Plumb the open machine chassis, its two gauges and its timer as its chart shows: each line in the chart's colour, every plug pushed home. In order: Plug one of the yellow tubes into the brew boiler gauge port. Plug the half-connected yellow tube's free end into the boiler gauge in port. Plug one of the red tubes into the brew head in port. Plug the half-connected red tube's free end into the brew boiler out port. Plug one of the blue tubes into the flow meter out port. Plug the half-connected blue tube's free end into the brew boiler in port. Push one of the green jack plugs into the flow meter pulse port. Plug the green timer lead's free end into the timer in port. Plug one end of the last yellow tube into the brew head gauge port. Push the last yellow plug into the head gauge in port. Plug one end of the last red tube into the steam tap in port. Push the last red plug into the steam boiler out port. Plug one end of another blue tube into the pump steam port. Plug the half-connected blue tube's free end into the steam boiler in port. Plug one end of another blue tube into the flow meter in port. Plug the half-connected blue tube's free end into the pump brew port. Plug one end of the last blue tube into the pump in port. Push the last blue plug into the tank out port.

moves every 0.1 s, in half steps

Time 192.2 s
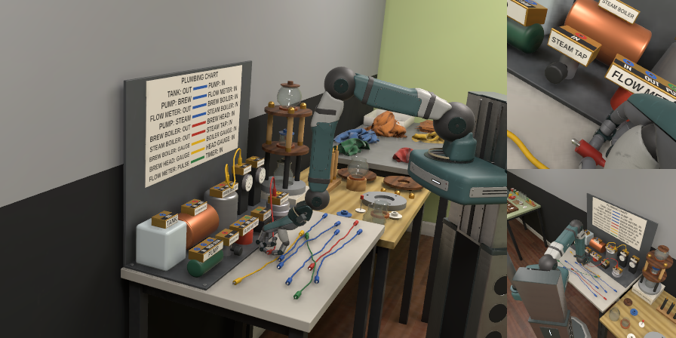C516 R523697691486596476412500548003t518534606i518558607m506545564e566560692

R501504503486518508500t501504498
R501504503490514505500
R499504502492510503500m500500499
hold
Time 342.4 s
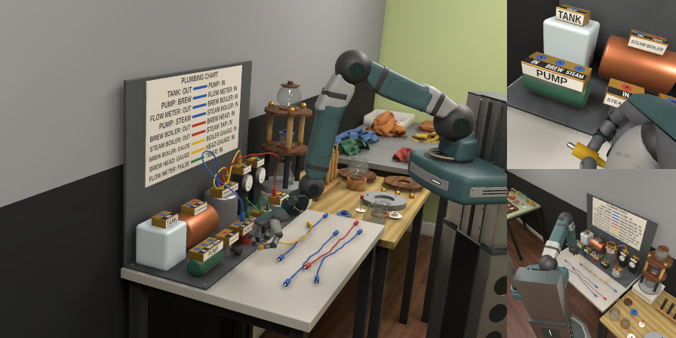C516 R515680660487589455414512549002t517534606i518557608m507545563e570546675

R467524434500488500500t501507497i502492496
R474528450498492499500t501509496i502491495
R483528461500494500500t501508496
R488532474500496500500t501507497i501493496
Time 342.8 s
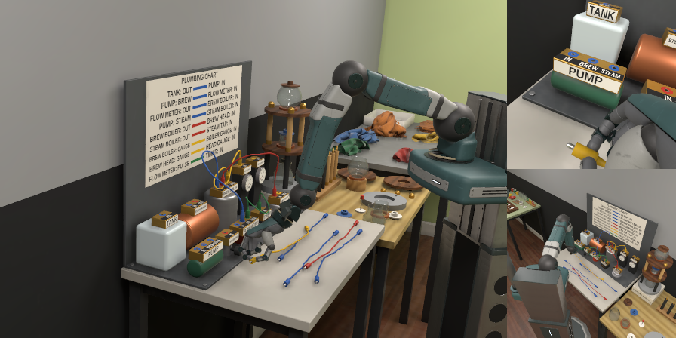C516 R510686650490589455411512544002t517534606i519557608m507545563e568553668

R492534482500496500500t501505498i501494497
R494538487
R495538490499498502500
R497534492
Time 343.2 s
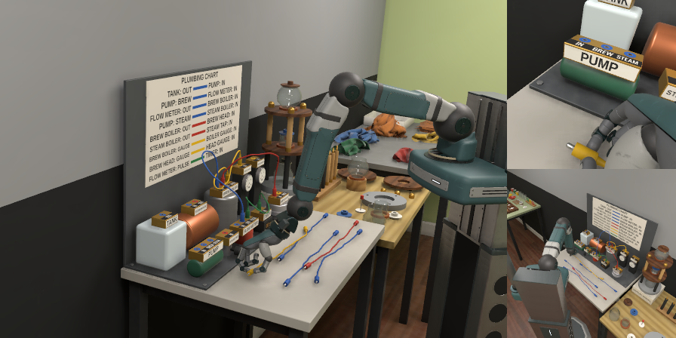C516 R509694647491588454410512542002t517534606i519557608m507545563e566560666

R498526495
R499514497
R500506500
Rt501506497i501493496
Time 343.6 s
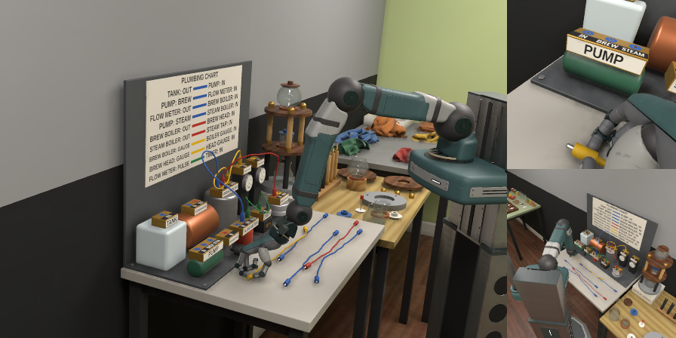C516 R508697647490588454410512542002t517534606i519557608m507545563e566564666

Rt501508497i501492496
Rt501507497i501493496
Rt500503499i500497499
Rt500499500i500501500
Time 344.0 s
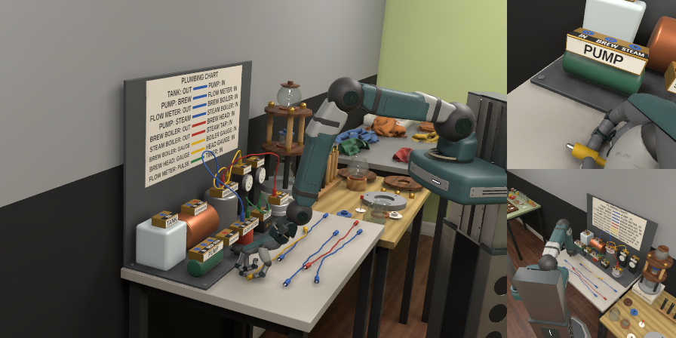C516 R508697647490588454410512542002t517534606i519557608m507545563e566564666

Rt500497500i500503500
Rt500495501i500505500
Rt499491500i498510500m500499505
Ri498511500m500498507
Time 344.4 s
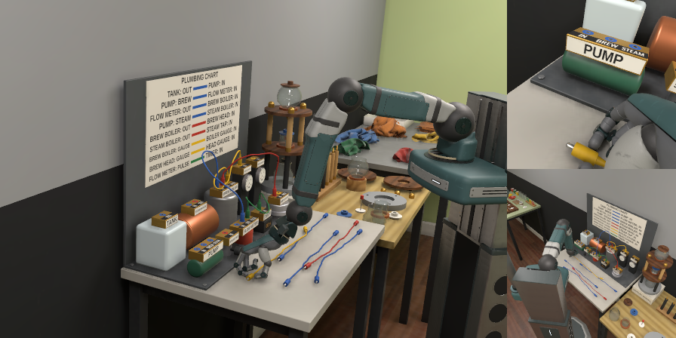C516 R508697647490588454410512542012t517527606i519563607m507544565e566564666

Rt500498500i498510501m500498508
Ri498507501m500500506
Ri498505501m500501504
R500500500
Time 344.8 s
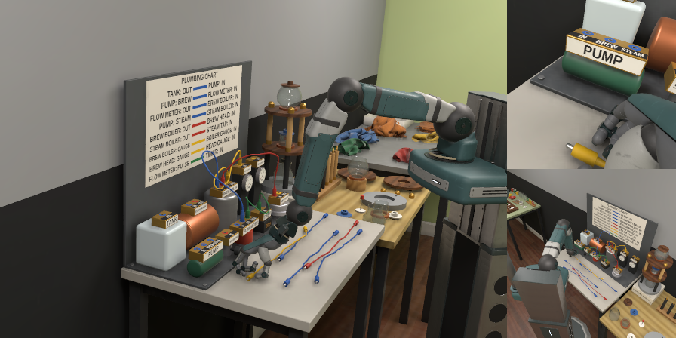C516 R508696647490588454410512542015t517526607i517569606m507543573e566564666

R500488500i498503502m500500502
R502472501
R507456509504498501500i500498501
R517450522507494503500i500496500
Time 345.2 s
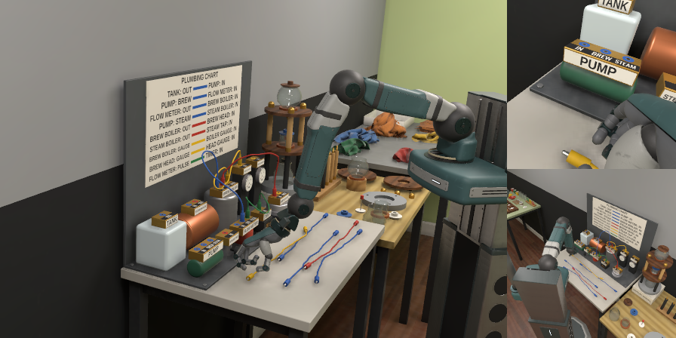C516 R509690648490589455410511541016t517526607i517571608m507543574e567559667

R529458541514490503500i501496499
R540472558518486505500
R551484573524484505500
R560486585528482506500i500499500
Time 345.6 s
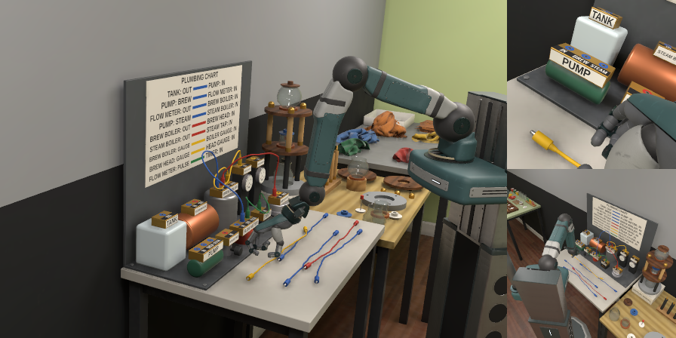C516 R518685661491594468406502533014t517526607i517568607m507543574e569550672

R564486591530482505500
R563488593532482506500
R560490596533484504500
R558492599533486502500
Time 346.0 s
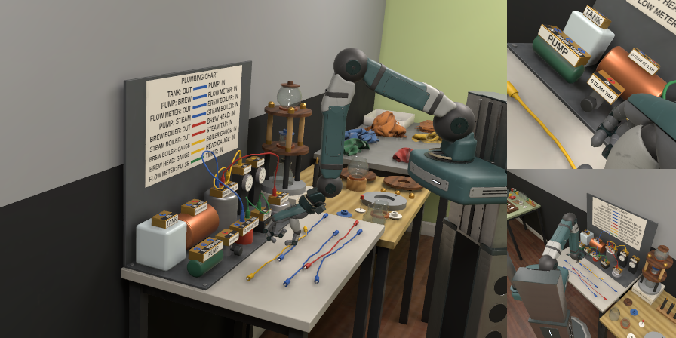C516 R531682681490599489402492521014t517527606i517567608m507543574e570545683

R553494602533488502500
R551496603534488500500
R548498604535490498500
R543500606536490496500
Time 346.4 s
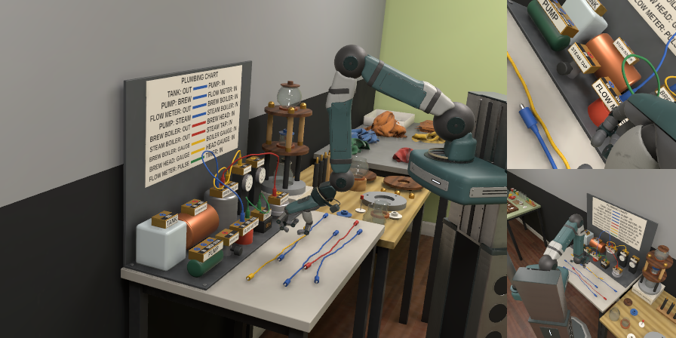C516 R542681703490599512401488510014t517527606i517567608m507543574e572544696

R540504609534492494500
R537506610534492494500
R535506610535494492500
R531506608533494491500
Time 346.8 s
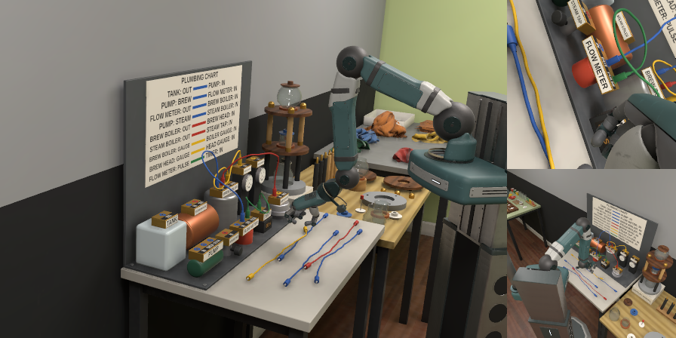C516 R549682725493594535400492502014t517527606i517567608m507543574e576546711

R528506601530494490500
R525508591528494489500
R522518572523496491500
R518528554517496494500
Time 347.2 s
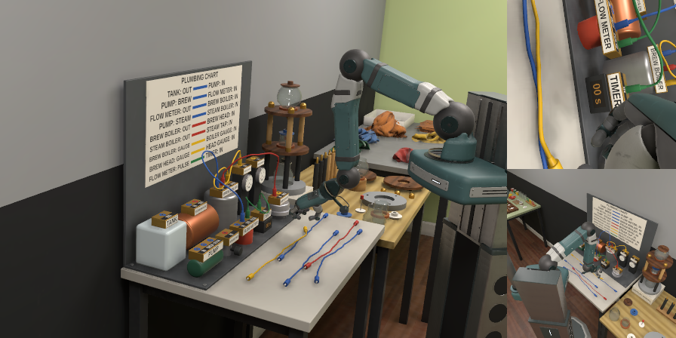C516 R554685743497586550400498497014t517527606i517567608m507543574e580549722

R509530531
R505528515
R501518503
R500506500500500500500
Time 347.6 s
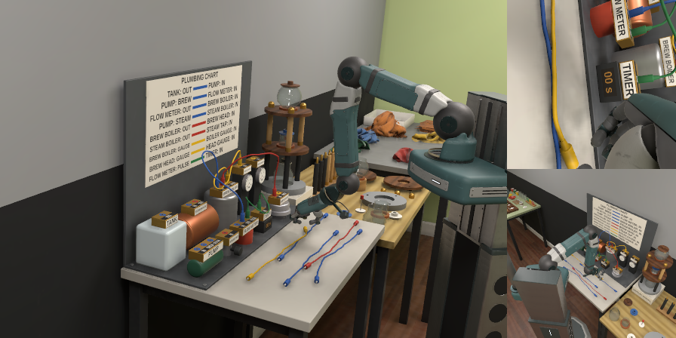C516 R555690745498585553400500497014t517527606i517567608m507543574e580555725

R500500500
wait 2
R497510497500498500500
R494520493
R493524495500498500500
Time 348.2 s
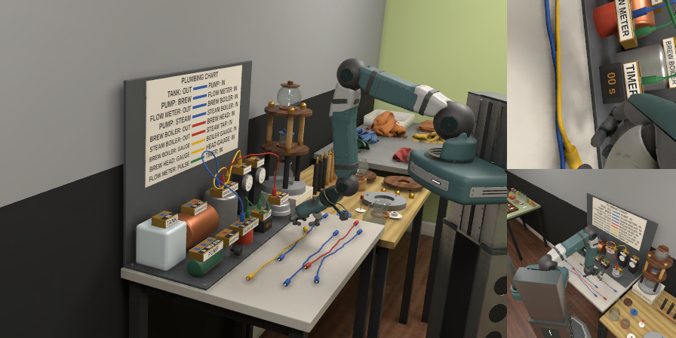C516 R554692745498585553400500496014t517527606i517567608m507543574e579557725

R494524498
R490516498500498500500
R484508498
R481502499500496500500
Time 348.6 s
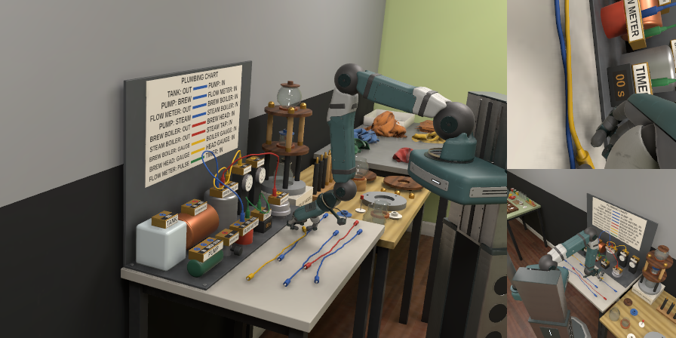C516 R552695745497585553400500495014t517526606i517567608m507543574e578560725

R483500500
R489500500
hold
hold
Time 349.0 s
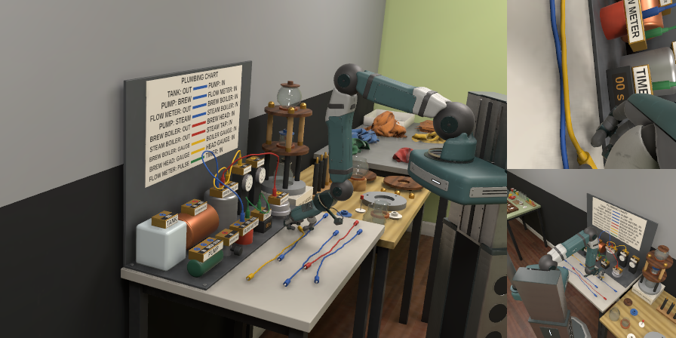C516 R550695745497585553400500493014t517526606i517567608m507543574e577560724

hold
R504504500503494497500t500505500i500495500
R510506502508492495500
R508506501507494494500i501495500
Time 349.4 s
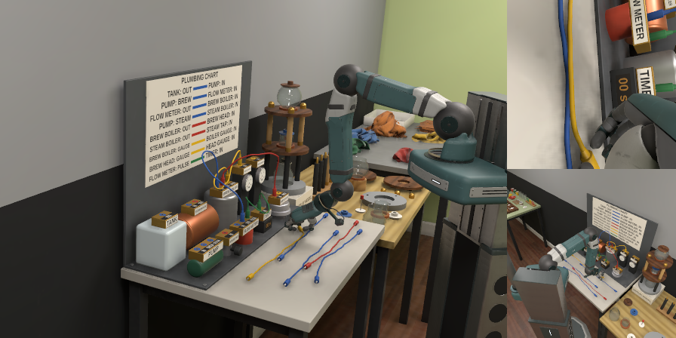C516 R551696745497583555400502491009t517530607i518563608m507543574e577561724

R504502501i501495500
Rt501502500i501495500
R500502500500500500500i500495500
Rt500503500i500495500
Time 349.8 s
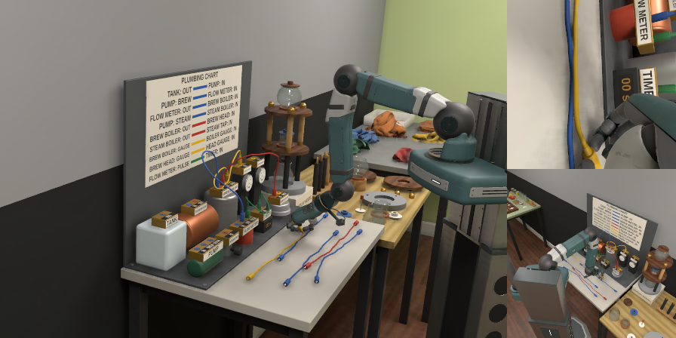C516 R551696745497583556401504489004t518532607i518559608m507543574e577561724

Rt500500499i500499500
Rt500502498i500498498m500500497
Rt501503498i501497498
R502498501t501505497i501496497m500500497
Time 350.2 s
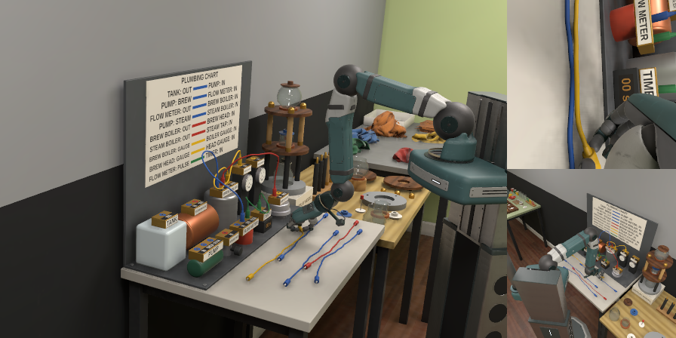C516 R551696745497583556401503489003t518533606i518558607m507543572e577561724

R502484501t501511495i502490494m500500497
R501470503499504502500t501515492i503485491m500500497
R505460508495512509500t500511494i502488493m500500497
R510460512489520513500t500508496i502490495m500500497
